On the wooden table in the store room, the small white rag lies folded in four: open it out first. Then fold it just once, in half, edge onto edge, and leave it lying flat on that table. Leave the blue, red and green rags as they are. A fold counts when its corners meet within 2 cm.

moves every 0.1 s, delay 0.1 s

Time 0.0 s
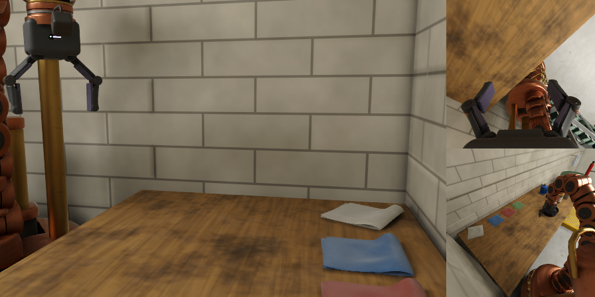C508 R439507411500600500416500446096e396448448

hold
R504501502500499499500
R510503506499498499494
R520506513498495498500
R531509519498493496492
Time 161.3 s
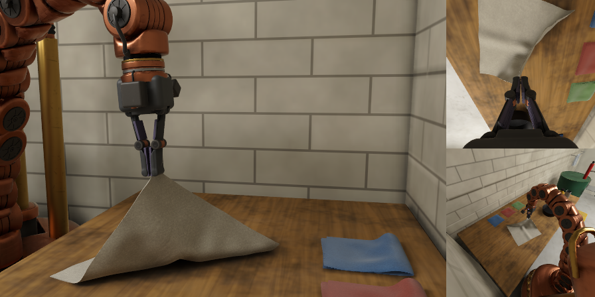C508 R473527414506600496599494491002e417459443

R472502535502454505500
R469511520502469505500
R466518503502485503500
R465527489502497502500e473507484
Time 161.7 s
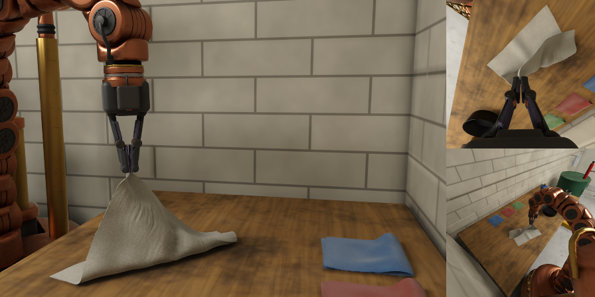C508 R460531423501600499593499537002e406457446

R464528482501504501500e472509482
R465529479500507501500e473510483
R464529479500507501500e474510485
R465528479500507500500
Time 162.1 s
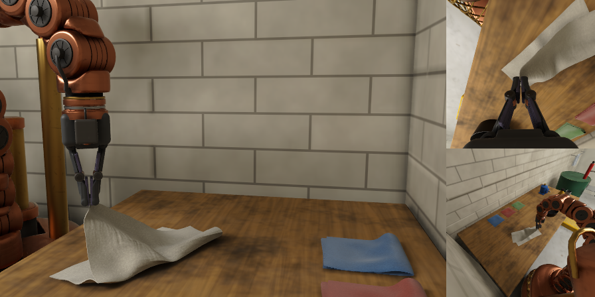C508 R445544415500600501596500529002e394461438

R465527480500507500500
R473521484499506500500
R482515490499504501500
R491507495
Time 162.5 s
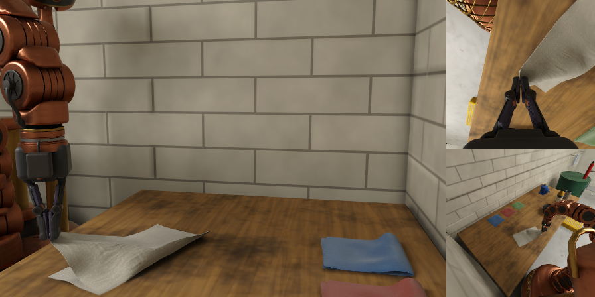C508 R433553408500600500598500521002e386465434

R497502497
hold
hold
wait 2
R499506501500499500500
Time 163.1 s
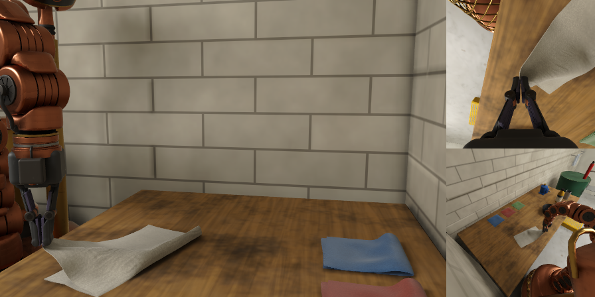C508 R432554408500600500598500521002e386465434

R498513501500497500500
R498518501500496500500
R498519501500496500500
R497518501500497500500
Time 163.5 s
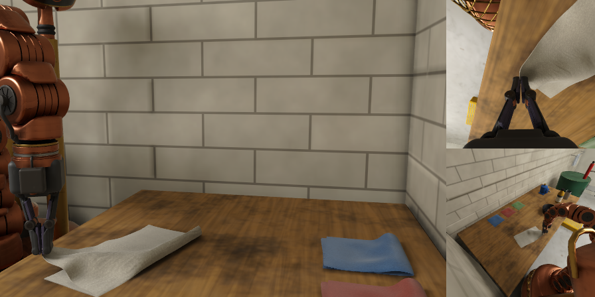C508 R432560408499600500597501525002e386468432

R498515501500497499500
R499508500
hold
hold
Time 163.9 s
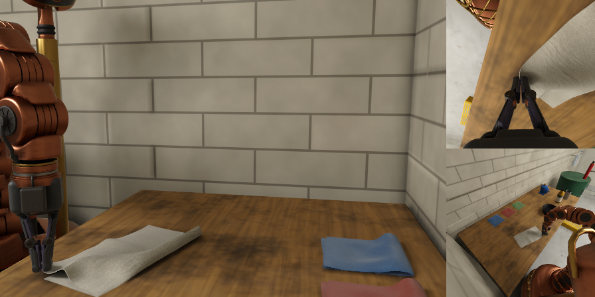C508 R431565408500600500596500528002e386469431

R500500501
hold
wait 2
R497502499500500500512
R494503498500500500526
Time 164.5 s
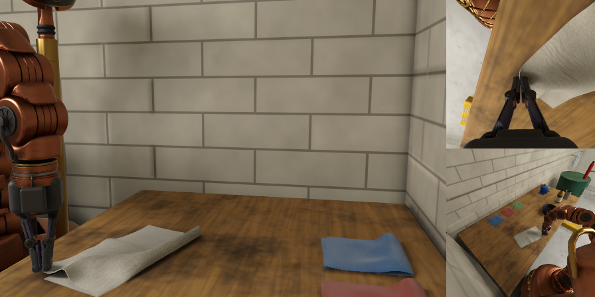C508 R431565408500600500596500528002e386469431

R491501497
R490499497500500500521
R487497496
R485494496500502501508
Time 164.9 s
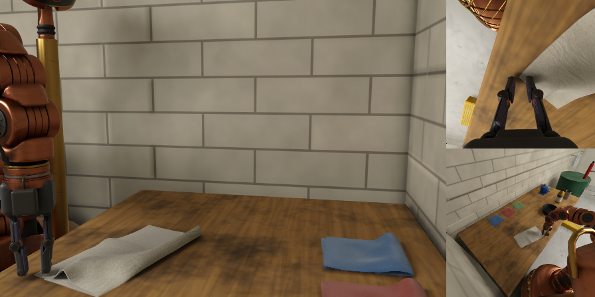C508 R427565407500600500596500528029e382470430

R488486496500512501500
R495477498500523500507
R501472500500533500500
R506471503500540500511
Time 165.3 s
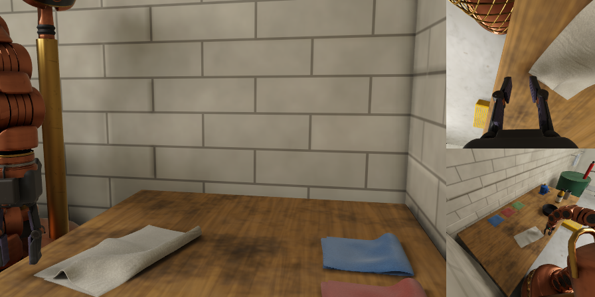C508 R423558406500600500600500506040e380465435

R516479507500544501500
R525489511500546500512
R533499514500547500500
R536503516500548500512
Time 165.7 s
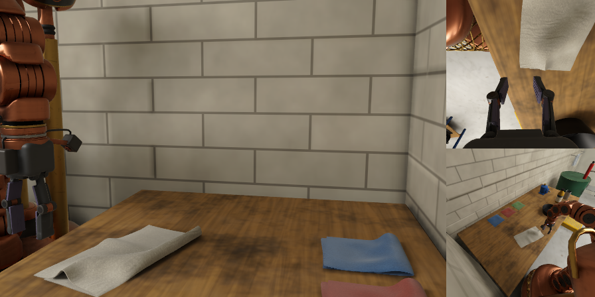C508 R431550409500600500583500445054e392460443

R538504517500548500500
R537503516500547499511
R538503516500547499500
R538504516500547499511
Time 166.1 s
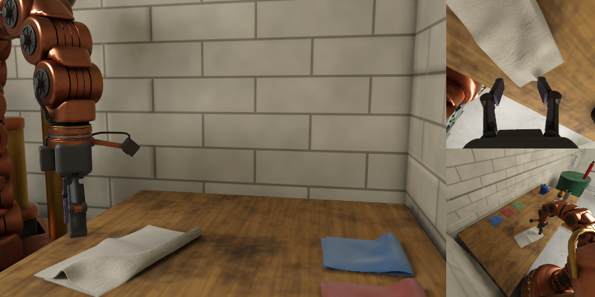C508 R446552416499600500529500404069e409462452

R537505517500546499500
R534504515500543499507
R527502511500534499500
R518502508500523499500
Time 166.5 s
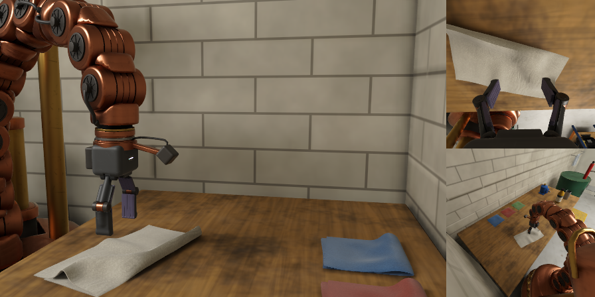C508 R461553423499600500466499406080e422466459

R508501504501511499500
R503500501
R500500500
R500500500500500500500
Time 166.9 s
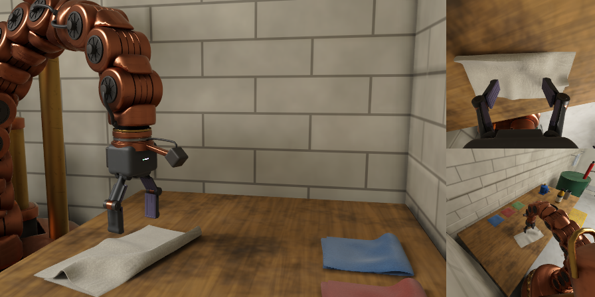C508 R465554424500600500452500412080e424467459

hold
hold
R498505505500500500503
R496512511500500500509e500504512
R493520517e500506517
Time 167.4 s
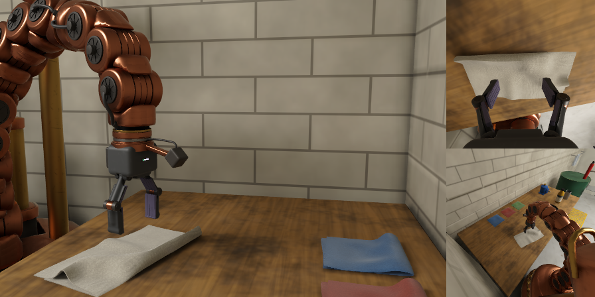C508 R464555426499600500452500412082e424467462

R493524519500500499505e501508516
R498524513e503509509
R502522505500500500500
R509514497
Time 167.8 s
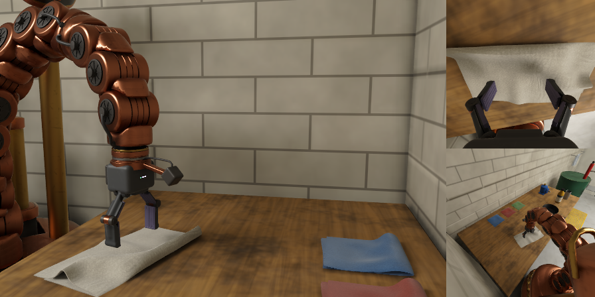C508 R462565432500600500452500412090e426471465

R512508494
R514504492
R514502492
R514501492
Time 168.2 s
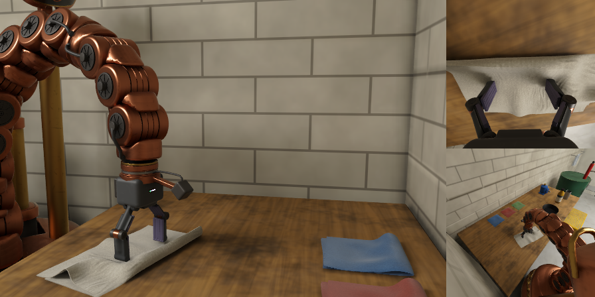C508 R468569429500600500452500412090e431474462

R515501491
R516501491
R515501491
R514501492
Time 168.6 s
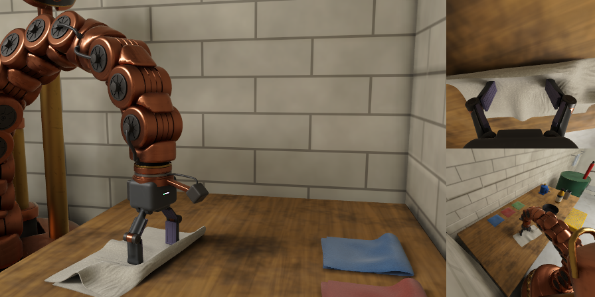C508 R474569426499600500452500412090e435476457

R515500492
R516500492
R515500492
R513498492
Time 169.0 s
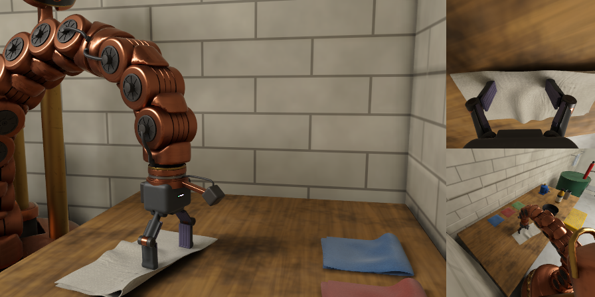C508 R481569422500600500452500412090e439478453

R512492493
R508482495
R502473498
R497464501
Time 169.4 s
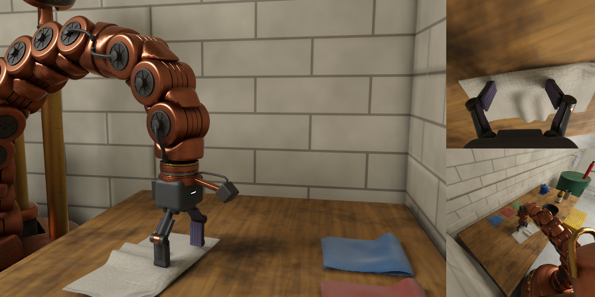C508 R485564420500600500452500412090e440477451

R495460503
R494467503
R495478502
R498489501
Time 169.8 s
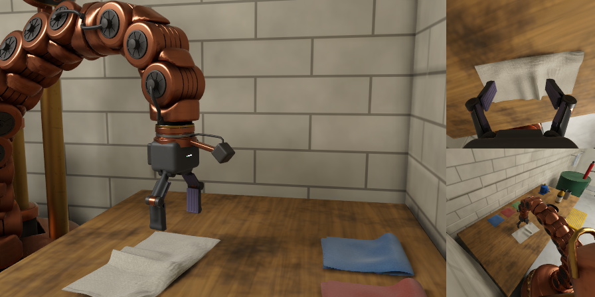C508 R483550421500600500452500412090e435470453

hold
hold
hold
hold
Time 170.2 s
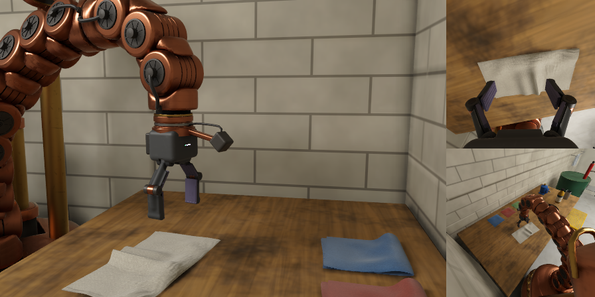C508 R482548421500600500452500412090e435470452

hold
R494503501500499500497
R487506501500498500493
R477509502500497500500
R469512502500496500494
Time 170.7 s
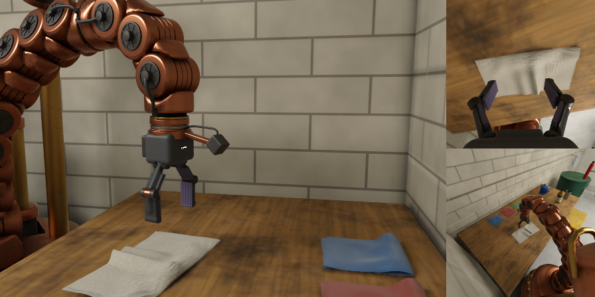C508 R479550421500600500454500411083e432469454

R463515503500496500500
R461519503500496501496
R471523502499496501500
R482525502
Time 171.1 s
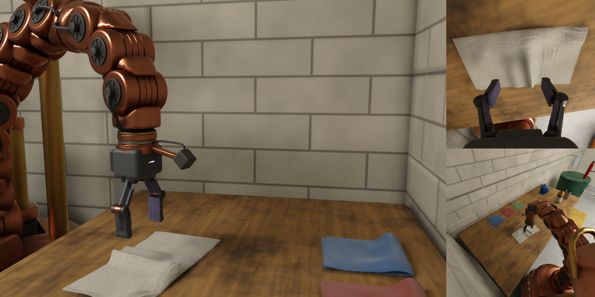C508 R464557423500600501459501409076e424468458

R492525500500499501500
R497521500
R500516500
R500510500500500500505
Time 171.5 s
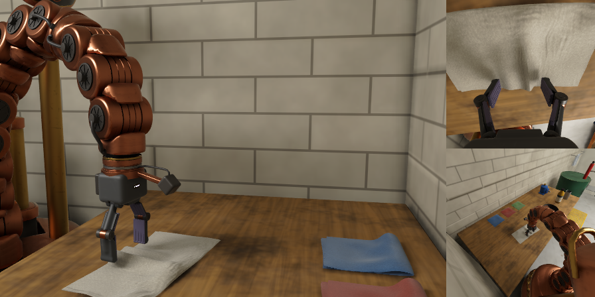C508 R461567423499600501461500408076e425471457

R500505500
R500503500499500499508
hold
R501502499500500500506
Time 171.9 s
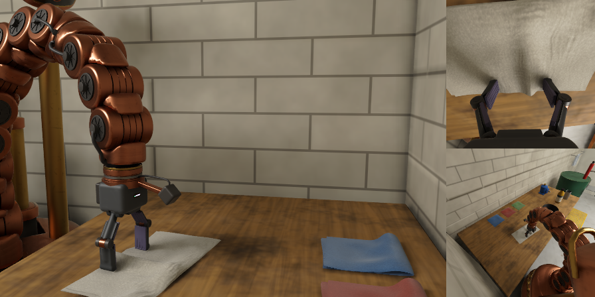C508 R461569423500600500461500408086e425472457

R501502499
R500502500500500500504
R500502500
hold
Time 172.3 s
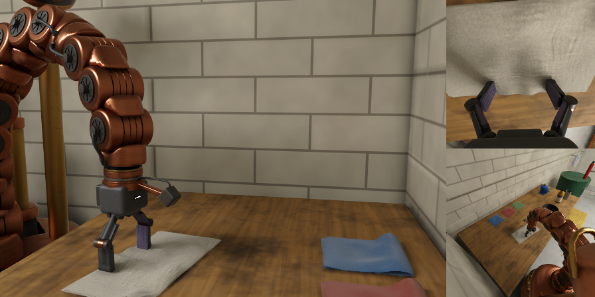C508 R461570423500600500461500408093e426472457

hold
R500500500
R500496500
R500489500
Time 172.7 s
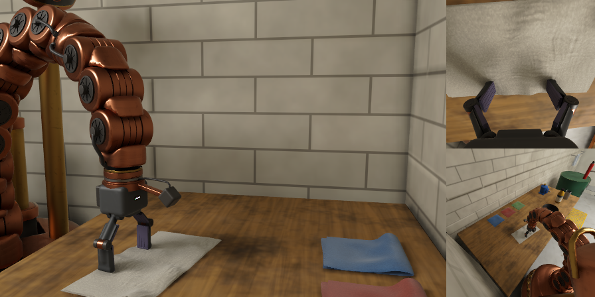C508 R461570423500600500461500408093e426472457

R500479499
R500471499
R501462500
R504455500
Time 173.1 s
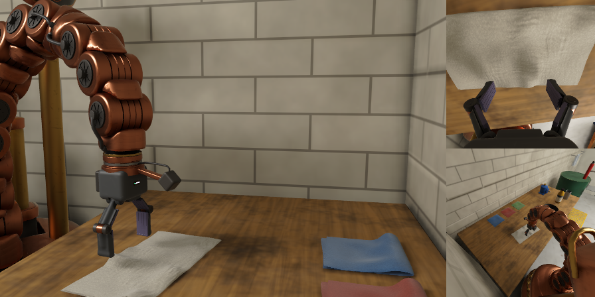C508 R461560423500600500461500408093e422467459

R506452500
R507456499
R506467499
R503479499
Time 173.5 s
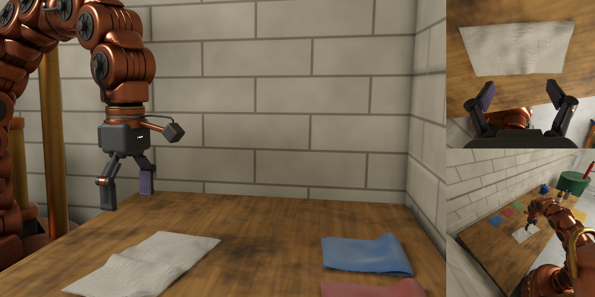C508 R463541423500600499461500408093e420461459

R502490500
R501497500
hold
hold
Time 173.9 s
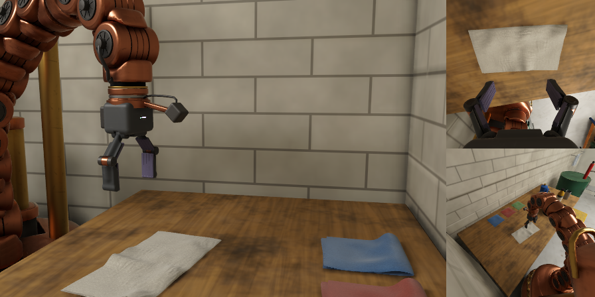C508 R464537422500600500461500408093e420460459

hold
hold
hold
hold
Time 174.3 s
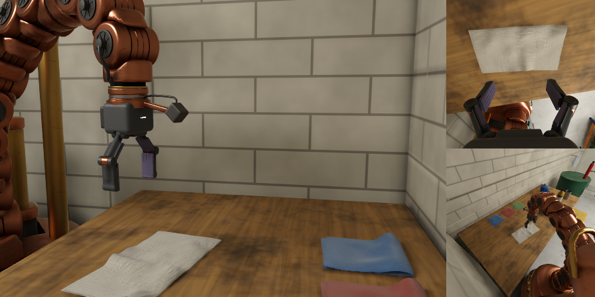C508 R464537422500600500461500408093e420460459

hold
hold
hold
hold
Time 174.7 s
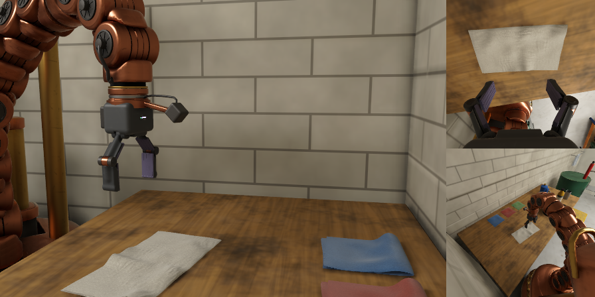C508 R464537422500600500461500408093e420460459

done
